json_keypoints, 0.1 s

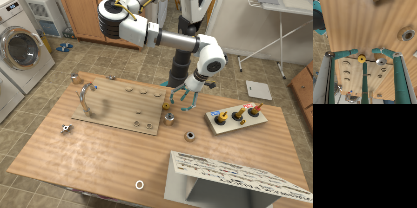R 396 -378 75, -17 -16 -97, 43 -90 7, 52, tips 0 -32 200, 28 16 200, -28 16 200. Base. Camera 699 -757 698, -47 36 -81, 55 83 5
{"arm": {"points": [416.7, -358.1, 191.7, 380.7, -345.3, 72.4, 411.7, -410.1, 77.8], "thumb": [0.0, -32.2, 199.8], "index": [28.4, 16.0, 199.9], "middle": [-28.0, 16.4, 199.8]}, "base": [0.0, 0.0, 0.000]}

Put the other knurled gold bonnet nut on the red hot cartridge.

{"arm": {"points": [383.3, -381.5, 175.3, 341.5, -375.1, 57.4, 378.2, -436.6, 62.9], "thumb": [0.0, -32.0, 199.7], "index": [28.1, 16.0, 199.9], "middle": [-28.0, 16.2, 199.9]}, "base": [0.0, -0.1, 0.000]}
